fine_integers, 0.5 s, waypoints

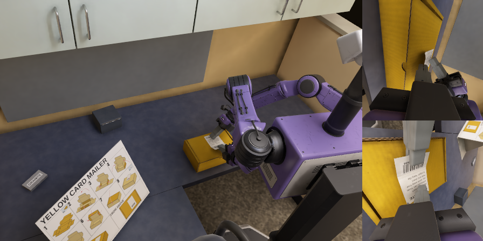R 460 183 95, -14 63 -77, -17 75 64, 0. L 380 166 96, 85 18 -50, 48 11 87, 0. Base. Camera -447 682 1188, 67 -23 -71, -23 -97 11
45962,18327,9483,3175,-28622,-10409,0,38039,16582,9635,14287,17736,10264,35,0,0,0

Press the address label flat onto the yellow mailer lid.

45915,18349,8521,3171,-28655,-10414,45,37825,16582,9640,14325,17757,10279,1555,0,0,-1
